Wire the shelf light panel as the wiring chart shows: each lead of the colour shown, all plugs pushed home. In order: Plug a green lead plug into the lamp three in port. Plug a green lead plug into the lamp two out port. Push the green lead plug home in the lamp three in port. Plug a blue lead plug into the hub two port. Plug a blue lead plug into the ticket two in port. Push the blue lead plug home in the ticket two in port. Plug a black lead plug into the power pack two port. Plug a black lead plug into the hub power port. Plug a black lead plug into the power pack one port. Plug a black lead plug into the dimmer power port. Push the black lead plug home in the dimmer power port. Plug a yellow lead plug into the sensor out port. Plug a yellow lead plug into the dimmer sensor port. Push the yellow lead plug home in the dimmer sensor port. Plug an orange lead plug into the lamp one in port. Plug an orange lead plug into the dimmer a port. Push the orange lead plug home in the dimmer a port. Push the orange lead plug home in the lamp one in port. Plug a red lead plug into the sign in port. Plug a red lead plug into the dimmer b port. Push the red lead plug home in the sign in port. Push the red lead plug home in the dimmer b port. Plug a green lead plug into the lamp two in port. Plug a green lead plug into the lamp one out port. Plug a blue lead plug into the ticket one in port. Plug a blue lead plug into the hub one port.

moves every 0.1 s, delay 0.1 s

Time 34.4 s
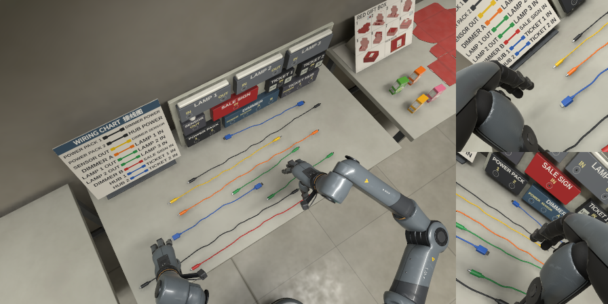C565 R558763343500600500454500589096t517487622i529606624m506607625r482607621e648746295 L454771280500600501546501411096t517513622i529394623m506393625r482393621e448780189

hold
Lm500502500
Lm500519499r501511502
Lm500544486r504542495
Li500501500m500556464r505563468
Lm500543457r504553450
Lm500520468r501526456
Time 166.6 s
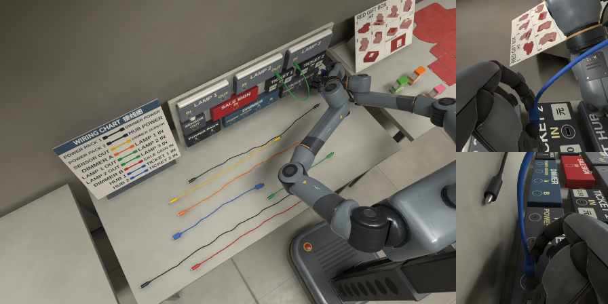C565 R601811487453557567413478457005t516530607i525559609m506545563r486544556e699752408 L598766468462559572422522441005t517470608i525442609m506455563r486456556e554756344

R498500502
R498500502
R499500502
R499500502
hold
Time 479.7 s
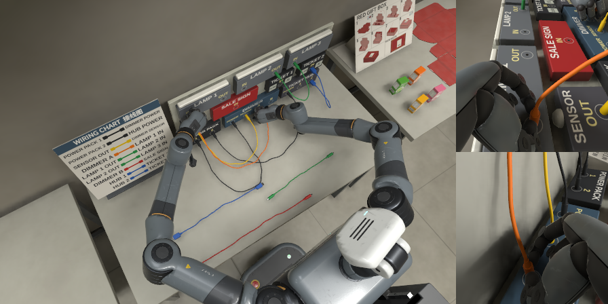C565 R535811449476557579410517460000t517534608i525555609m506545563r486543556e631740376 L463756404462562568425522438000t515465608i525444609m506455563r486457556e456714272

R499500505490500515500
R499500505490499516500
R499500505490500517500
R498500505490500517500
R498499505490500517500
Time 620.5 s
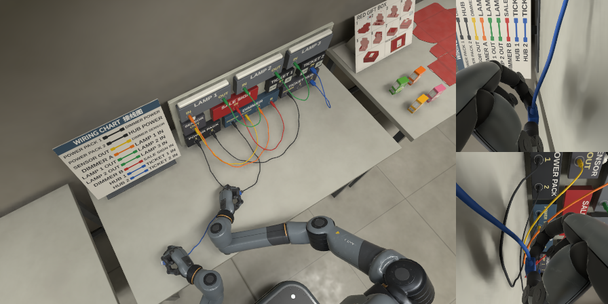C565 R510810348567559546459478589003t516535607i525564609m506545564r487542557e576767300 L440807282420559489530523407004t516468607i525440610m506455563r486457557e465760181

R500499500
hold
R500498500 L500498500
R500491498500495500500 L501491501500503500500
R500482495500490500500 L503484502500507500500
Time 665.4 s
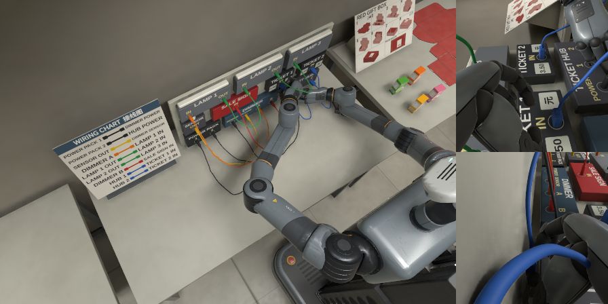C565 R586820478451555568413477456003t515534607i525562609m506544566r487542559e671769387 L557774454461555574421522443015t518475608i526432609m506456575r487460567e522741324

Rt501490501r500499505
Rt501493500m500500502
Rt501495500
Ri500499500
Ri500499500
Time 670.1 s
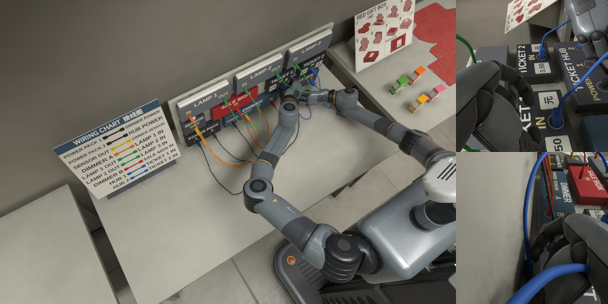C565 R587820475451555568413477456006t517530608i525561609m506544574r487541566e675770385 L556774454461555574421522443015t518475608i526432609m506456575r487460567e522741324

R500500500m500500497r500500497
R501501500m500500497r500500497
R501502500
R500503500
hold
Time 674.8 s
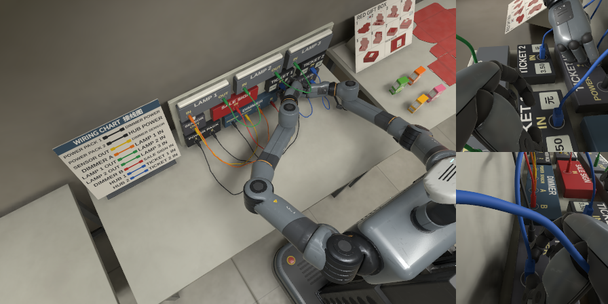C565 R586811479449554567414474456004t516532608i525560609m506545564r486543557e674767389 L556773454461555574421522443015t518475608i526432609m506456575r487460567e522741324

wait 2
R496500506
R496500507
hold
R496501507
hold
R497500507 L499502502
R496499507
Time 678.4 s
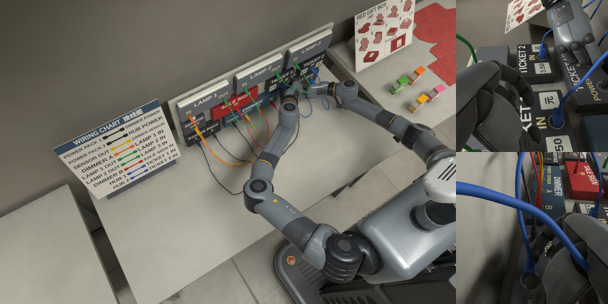C565 R585811479452554569413480456004t516532608i525559609m506545564r486543557e675766389 L557774454461555574421522443015t518475608i526432609m506456575r487460567e522741324

hold
R496500504
R495500504 L498501501
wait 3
R497500503
R498500502501500499500
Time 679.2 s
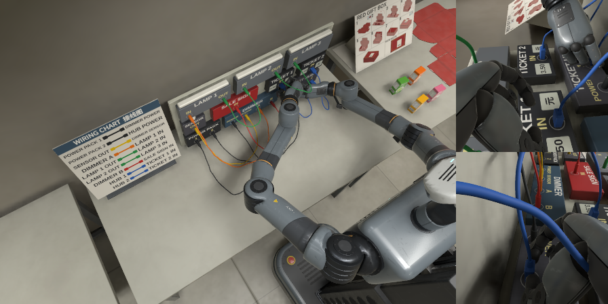C565 R585811479452555569413480455004t516531608i525559609m506545564r486543557e675766390 L557773454461555574421522443015t518475608i526432609m506456575r487460567e522741324

R498500502
R498500503
R498500504
R498500505 L500501501
R497500506
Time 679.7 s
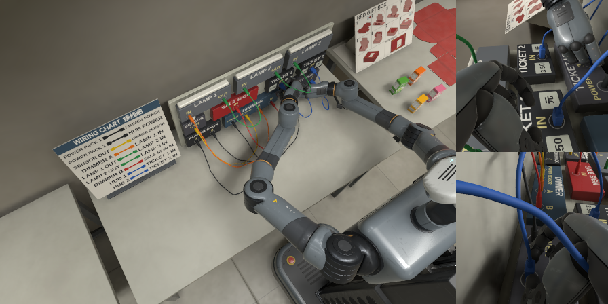C565 R585811479453554569413481455004t516532608i525559609m506545564r486543557e675765390 L556773454461555574421522443015t518475608i526432609m506456575r487460567e522741324

R496500506 L500501501
R496500506
R496500506
hold
R497501505
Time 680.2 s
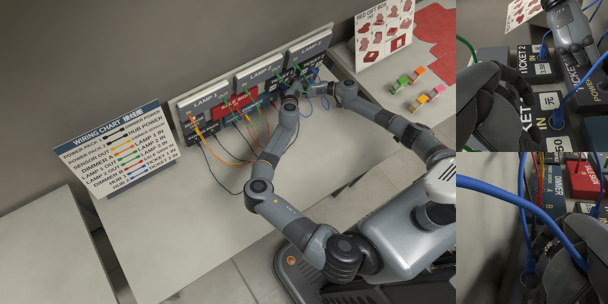C565 R585811480453554569413481455004t516532607i525559609m506545564r486543557e674765390 L557773454461555574421522443015t518475608i526432609m506456575r487460567e522741324

R497501506
hold
hold
hold
R499501502
R499501501500500501500t506525486
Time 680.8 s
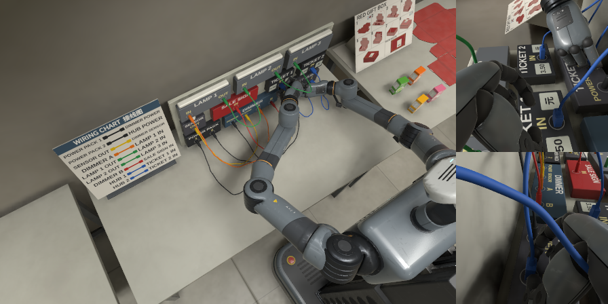C565 R585811480453554569413481455004t515532607i525559609m506545564r486543557e673765390 L557773454461555574421522443015t518475608i526432609m506456575r487460567e522741324

R499501501t505518491i499483489m500499502r500499502
Rt504505498i500497496m500500506r500497506
R499501501t503494501i501507499m500499510r500499506
Rt503492502i501509500m500500509r500498507
Rt501491502i501509500r500499505
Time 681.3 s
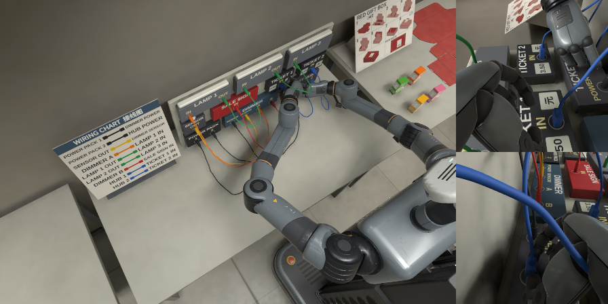C565 R585811481452554569413480455005t516531607i525561608m506544569r487541561e674765390 L556774454461555574421522443015t518475608i526432609m506456575r487460567e522741324

Rt500496500i500504501m500500502
hold
R501500498t500501499i500499500
R504500494
R507501490499501500500
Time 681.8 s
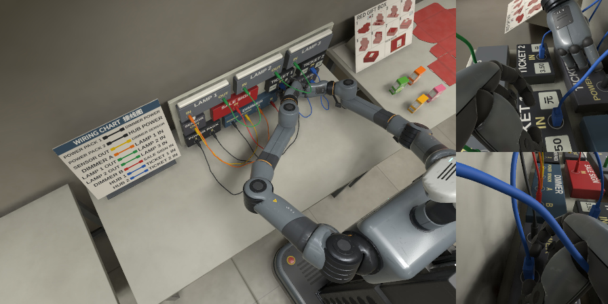C565 R585811480452554569413480455016t517524608i526569609m506544575r487540566e674765390 L556774454461555574421522442015t518475608i526432609m506456575r487460567e522741324

R508501488498503502500
R507501489498505503500
R504501494
R502500498500501501500
R500499500
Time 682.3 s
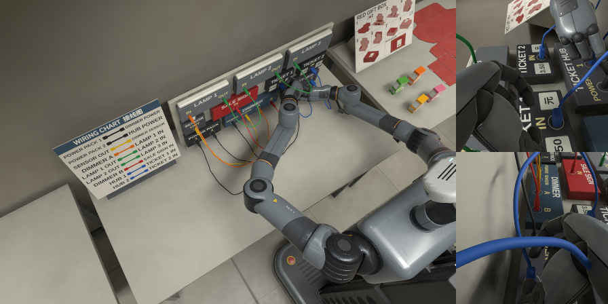C565 R588812475454555570411477460015t518525608i526568609m506544575r487540566e681768386 L557774454461555574421522443015t518475608i526432609m506456575r487460567e522741324

hold
R500500500
R500502501
R499503502500501500500
L499500500
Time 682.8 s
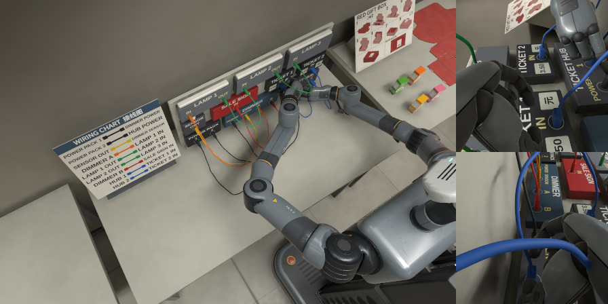C565 R588813476454554571411477460015t518525608i526568609m506544575r487540566e681768386 L557774454461555574421522443015t518475608i526432609m506456575r487460567e522741324

R499500500500500500500
R500500499t500502500i500497500 L500499500
Rt500508500i499492500
Ri500494500 L501500500
Rt501505498i500495498m500500499r500500499
Rt500497500i500498500m500500501r500500501
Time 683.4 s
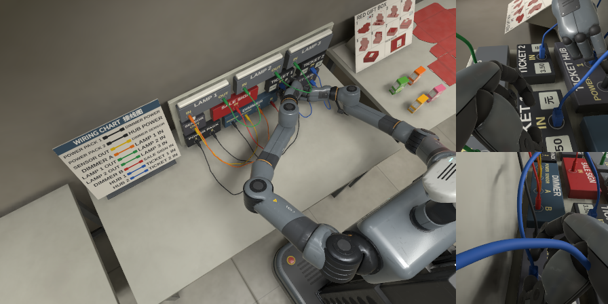C565 R588813476455554571411477461006t517530608i525562609m506544575r487540566e680769386 L556774454461555574421522443015t518475608i526432609m506456575r487460567e522741324

Rt500501500i500496500m500500501
Rt499500501m500500501r500500501
Rt500503500i500497500
Rt500504500m500500499
Rt500502499i500498499
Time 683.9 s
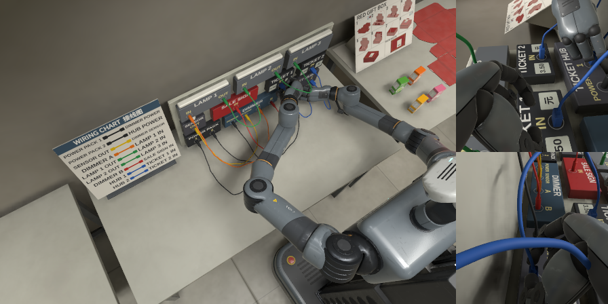C565 R588813476455554571411477461003t517532608i525558608m506544576r487540567e680769386 L557774454461555574421522443015t518475608i526432609m506456575r487460567e522741324

Rt501511495i499490495m500500497r500500498
Rt502517491i499484490m500500497r500500497
R500499500i499485491m500500497
R499498501t503515493i499487493m500500497r500500497
R496498500t503513494i499491495m500500497r500500497 L499500499
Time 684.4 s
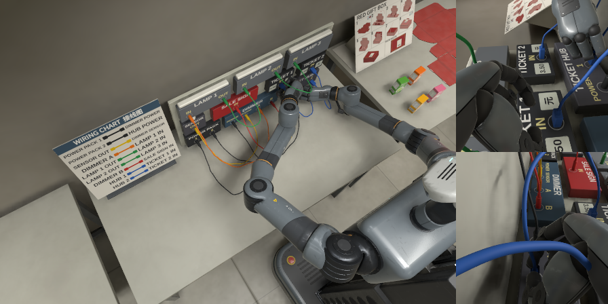C565 R589813476455554571411477461000t516534607i525553607m506544572r487540564e681769385 L557774454461555574421522443015t518475608i526432609m506456575r487460567e522741324

R494498500t503510496i499495498m500500497r500500497 L498500499
R493497501t503508497i500497499m500500497r500500497
R493498502t503506498i500498500m500500497r500500497 L498500500
R493499503t502506498i500499500m500500497
R493499503t502505498i500500501r500501499
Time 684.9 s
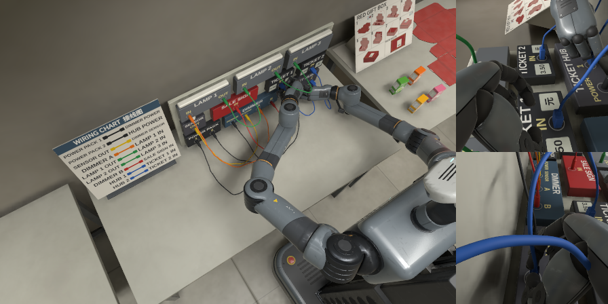C565 R589812477455554571411477462000t516533608i524552607m506544567r487540560e680768386 L557774454462555574421522443015t518475608i526432609m506456575r487460567e522741324

R495498504m500501500r500502500
Rt501505498i500501502m500500502r500501501
Ri500502502m500500503r500500502
Rt501505499m500499504r500499503
Rr500500503
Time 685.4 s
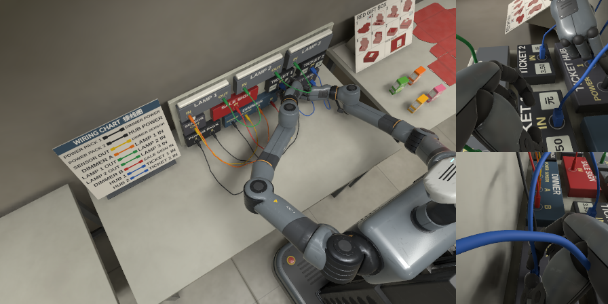C565 R588812477455554571411477461000t516532608i524551606m506544568r487541560e679768386 L556773454461555574421522443015t518475608i526432609m506456575r487460567e522741324

R496499504m500500503r500500503
R496499503t501504499 L499501501
R496499502m500500502r500500502
R497498501i500502502 L500501501
R497498500i500502502
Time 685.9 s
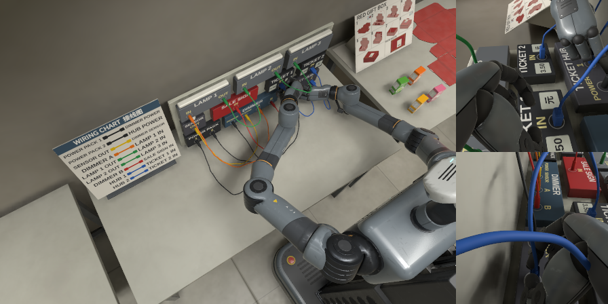C565 R588812476455554571411477461000t517532608i524552607m506544572r487541564e680768386 L556773454461555574421522443015t518475608i526432609m506456575r487460567e522741324

Rm500500501
R498499501
hold
hold
hold
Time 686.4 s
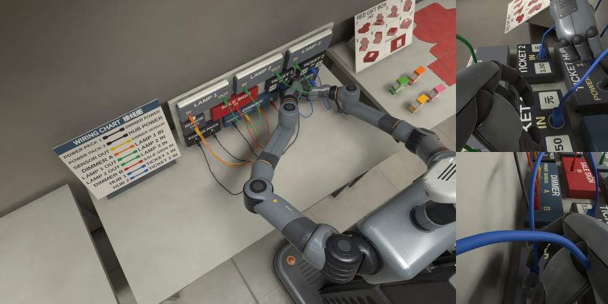C565 R587812476455554571411477461000t517532608i525554608m506544573r487541565e680768386 L556774454461555574421522442015t518475608i526432609m506456575r487460567e522741324

R498501502500501500500
R498502503500502500500
R498501503500502500500
R498501504500502500500
R498501505t501504499i500499500
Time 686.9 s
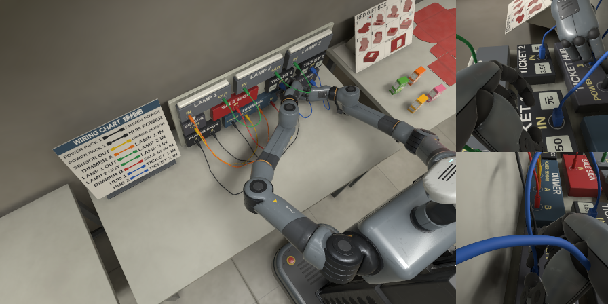C565 R587812476456554572410477463000t517533608i525554608m506544573r487541565e680769386 L556774454461555574421522443015t518475608i526432609m506456575r487460567e522741324

R498500506i500498500m500500499
R497499506t501505498m500500498r500500499
Ri500497500m500500497r500500498
R497499506t501506498m500500497r500500497 L499501501
Rm500500497r500500497
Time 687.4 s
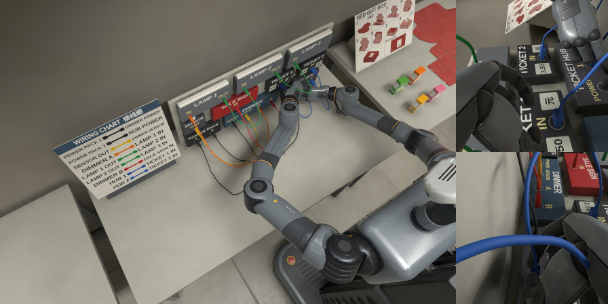C565 R587813476457554572410477463000t517533608i525554607m506544571r487541563e679769386 L557773454461555574421522443015t518475608i526432609m506456575r487460567e522741324

Rt501507498i500496499m500500497r500500497
Rm500500497r500500497
Rm500500497r500501498
R497499507
hold
R497498508
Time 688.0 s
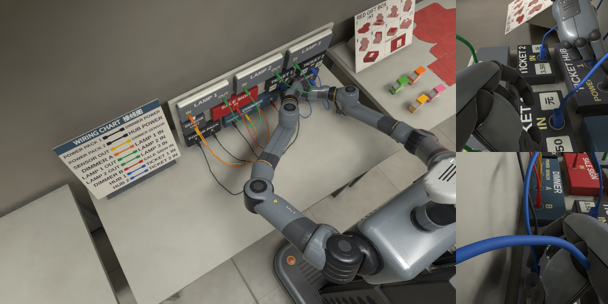C565 R587813476457554572410477463000t517533608i525554607m506544566r487542559e679769386 L557773454461555574421522443015t518475608i526432609m506456575r487460567e522741324

R497498509m500501499r500501499
hold
R496499508m500501499r500501498
hold
Rm500500499
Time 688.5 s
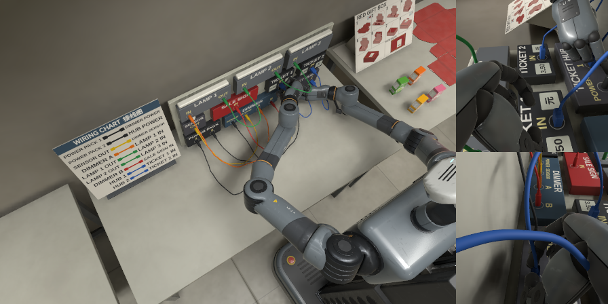C565 R587813477457554572410477463000t517533608i525554607m506545565r486543558e678769386 L557773454461555574421522443015t518475608i526432609m506456575r487460567e522741324

hold
R497499507
hold
R496498508
hold
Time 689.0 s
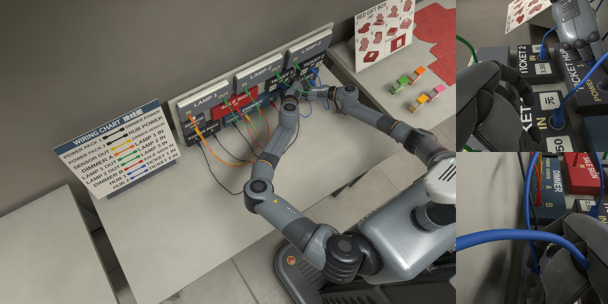C565 R587813477457554572410477463000t517533608i525553607m506545564r486543557e678769386 L557773454461555574421522443015t518475608i526432609m506456575r487460567e522741324

R496498509m500500501
hold
R495498510m500501500
Rt501508497m500500499
hold
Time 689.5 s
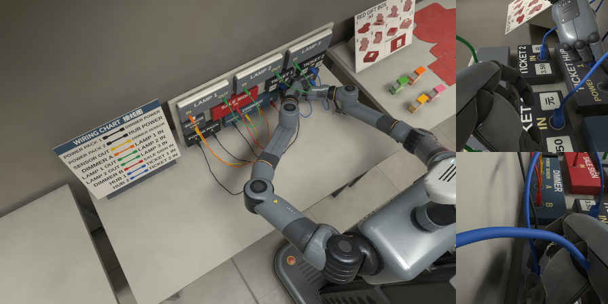C565 R587813477457555572410477463000t517532608i525553606m506545564r486543557e678768386 L557773453461555574421522443015t518475608i526432609m506456575r487460567e522741324

Rt501509497i499496500
hold
Rt502510496i500495499
hold
R495498510t502509497i500496500
Rt501509497
R494497511
Rt502510497
R494497512
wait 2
R495498509
R497498505
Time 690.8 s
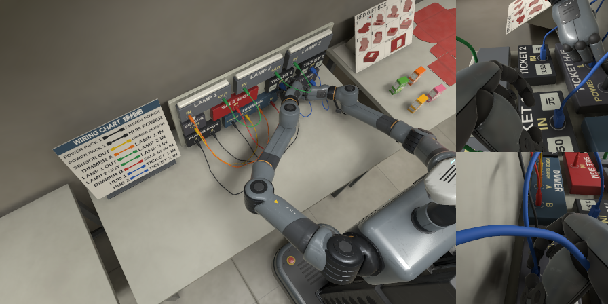C565 R587813477457555572410477463000t517532608i524552606m506545563r486543557e677768386 L557773453461555574421522443015t518475608i526432609m506456575r487460567e522741324

R498499502t502509497i500497500 L498502502
R499499500t501509497i500498500
R500499500t501505498i500502501m500500502r500499502 L500501501
R499499500t501498499i501509501m500500506r500499505
Rt501493499i501514501m500498509r500497507
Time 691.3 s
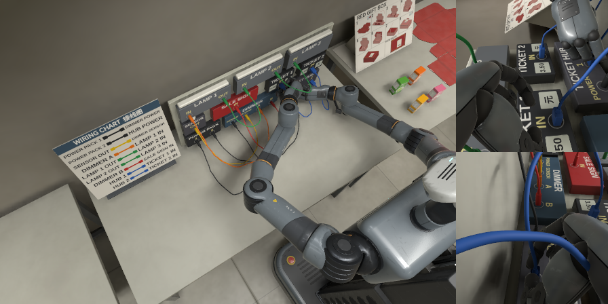C565 R587813477457554572410477464000t516532609i524553608m506545564r486543557e679769386 L556774454461555574421522442015t518475608i526432609m506456575r487460567e522741324

Rt500492500i501514501m500499508r500498507
Ri501511501m500500506r500499505
Rt500498500i500504501r500500503
Ri500500501 L500499500
R501499499i500499500
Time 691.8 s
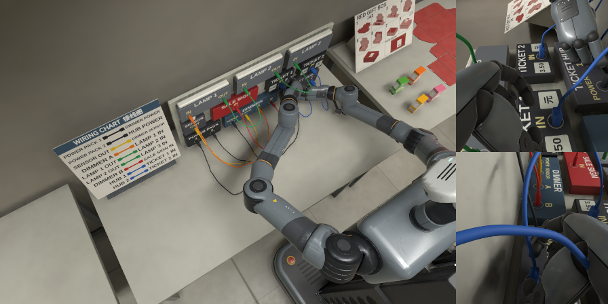C565 R586813477457554572410477463015t517525608i526569609m506544574r487540566e679769386 L556774454461555574421522442015t518475608i526432609m506456575r487460567e522741324

R504492495500499500500
R507485491499498499500
R508481489499497499500
R509480489498496499500
R509481489498497499500e519488501
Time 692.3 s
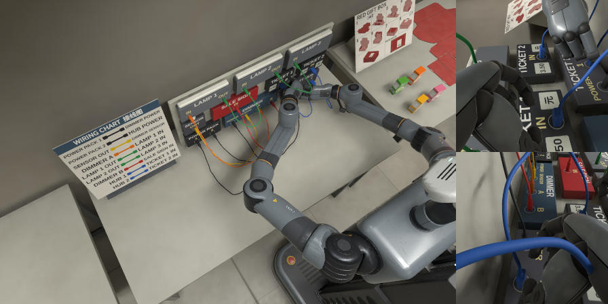C565 R589807474456555571411477462015t517525608i526568609m506544575r487540567e686766386 L556774454461555574421522443015t518475608i526432609m506456575r487460567e522741324

R507482490498497499500e516489501
R504489494
R501496498 L499500499
hold
R499500500
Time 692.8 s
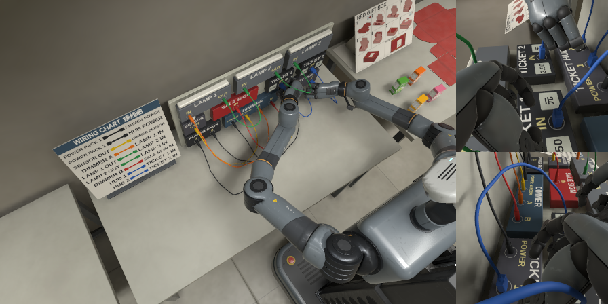C565 R592800470454558567412477459015t517525608i526568609m506544575r487540567e693761387 L556774454461555574421522443015t518475608i526432609m506456575r487460567e522741324

L500500499
R500500500 L502506495498499499500
L503512490497499499500
L504514488498500499500
L504513487498500499500
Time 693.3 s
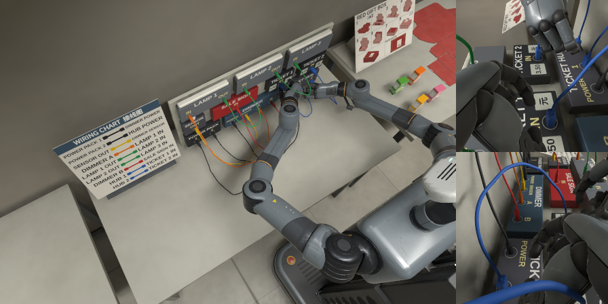C565 R592800470453558567412477458015t517525608i526568609m506544575r487540567e693761387 L557777452461557573422522441015t518475608i526432609m506456575r487460567e521741323

R500498498 L504512486499499499500
R498497496500501500500 L504511485
R497495494500502500500 L504509484500499500500
R496493492499502499500 L504506483500498500500
R495491490499502499500 L505504480500497500500
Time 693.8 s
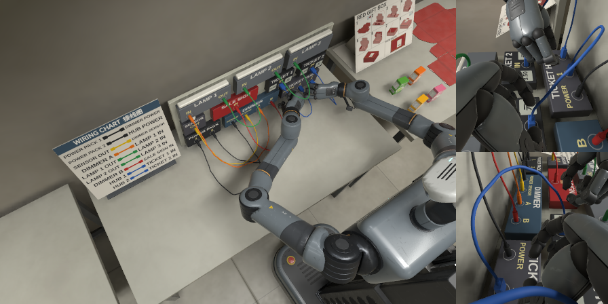C565 R591799468454558568411477460015t517525608i526568609m506544575r487540567e694760387 L559783444461558571423522440015t518475608i526432609m506456575r487460567e519746318

R496489491500502500500 L506502478500497500500
R499489489500503500500 L506501476500497500500
R502487487500503500500 L506501475500496500500
R503483485500503500500 L506499474500495500500
R505481483500504500500 L505496473500495500500
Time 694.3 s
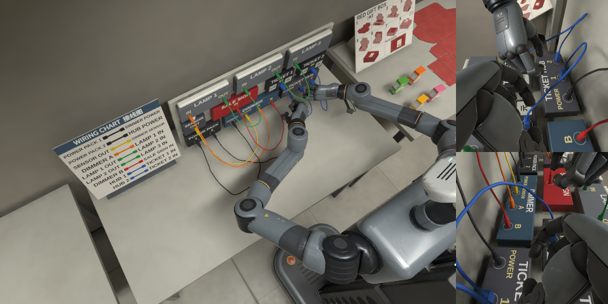C565 R590793463458559570409478464015t517525608i526568609m506544575r487540567e699755387 L562785431457559569427522435015t518475608i526432609m506456575r487460567e516750310

R507481482500504500500 L504494472500495500500
R509481481500505500500t500497500i500503500 L504491472500495500500t500503500i500497500e492497488
R513481480500505500500t500491501i501508500 L503488471500495500500t500509501i501492500
R516482480500505500500t500486505i501513505 L503486471500495500500t499514505i501487505
R519482480500506500500t500484512i501516513 L502487472499495501500t499516511i501484512
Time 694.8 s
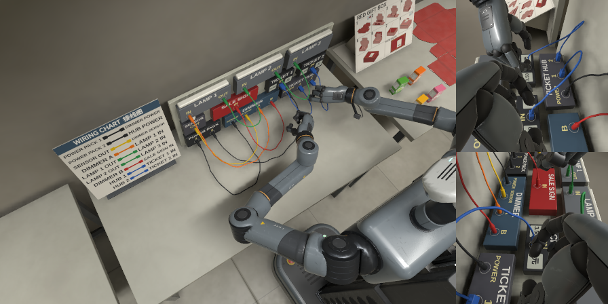C565 R595783453465558573406478473019t517522608i526571609m506544575r487540567e710741386 L564781416451558565433522429019t517478608i526429609m506456575r487460567e511751302

R522481479500506500500t500483514i501518515 L501487473499495501500t499517514i501482515
R523483479500505500500t500481510i501514510 L501487473500495500500t500518510i501486510
R523484480500505500500t500483504i501515503 L501486474500496500500t501516504i502485503
R523485481500505500500t500487499i501512499 L500486475500496500500t501512499i501488499e494494491
R522486482500504500500e515470480 L499487477500496500500t501508499
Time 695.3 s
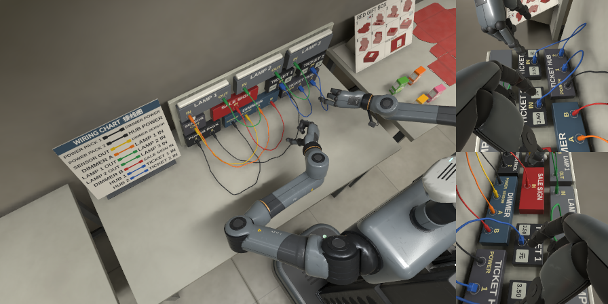C565 R607773441472558576404477483060t517494623i528597625m506544575r487540567e722725378 L565773400445559560439522424059t516505623i528403625m506456575r487460567e508750295

R519488484500503500500t500496499e512475481 L499488480500497500500t500504499
R517490486500503500500e512485480 L499490483500497500500i500499500
R518490487500503500500e513493477 L499490485
R521490486500503500500e518500470 L499488483499498500500
R527488483500504500500e519505461 L498485480499497500500
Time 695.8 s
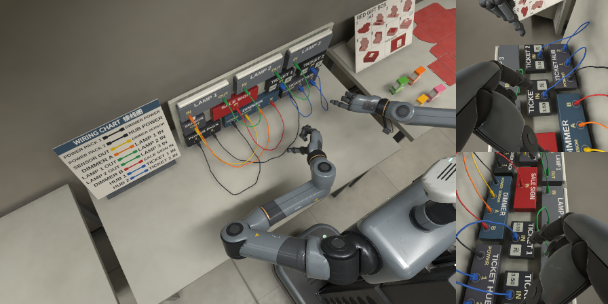C565 R617766432477559578403477488070t517487622i529603625m506544575r487540567e729714366 L564767389442558557444522420071t517513622i529394624m506456575r487460567e506747291

R524489486e516502465 L499487482500497501500
R513494493501502499500e508498482
hold
L499501502
hold
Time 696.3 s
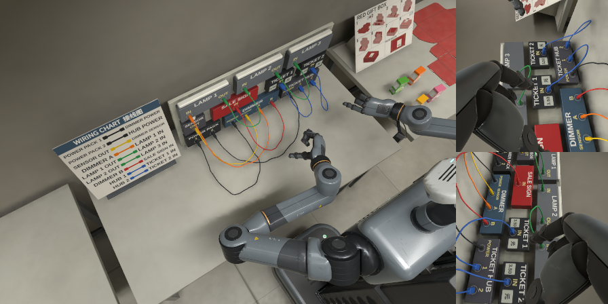C565 R626762426480558579403477492070t517487622i529603625m506544575r487540567e735715353 L564762382440558555446521419071t517513622i529395624m506456575r487460567e504746289

hold
hold
hold
hold
hold
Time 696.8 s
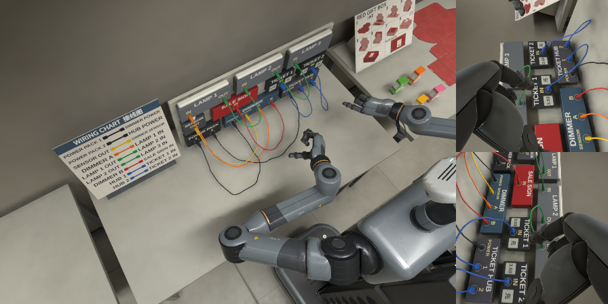C565 R626762427480558579403478492070t517487622i529603625m506544575r487540567e735715354 L564762382440558555446521418071t517513622i529395624m506456575r487460567e504746289

hold
hold
hold
hold
hold
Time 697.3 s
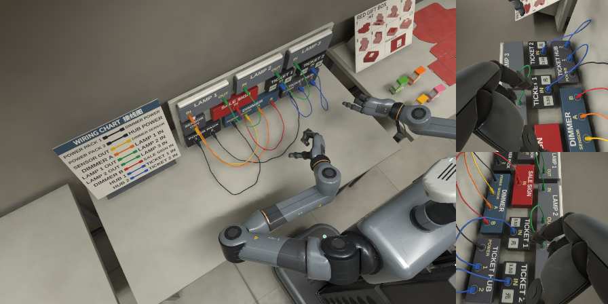C565 R626762427480558579403478492070t517487622i529603625m506544575r487540567e735715354 L564762383440558555446521418071t517513622i529395624m506456575r487460567e505746289

hold
hold
hold
hold
hold
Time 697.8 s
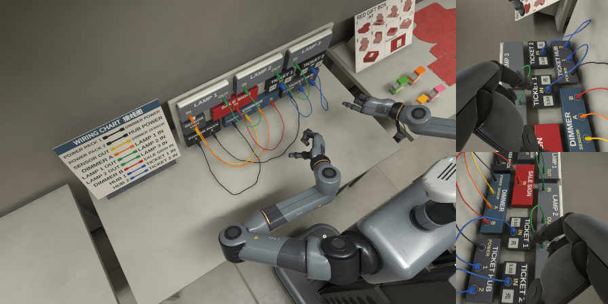C565 R626762427480558579403478493070t517487622i529603625m506544575r487540567e735715354 L564762383440558555446521418071t517513622i529395624m506456575r487460567e504746289

done
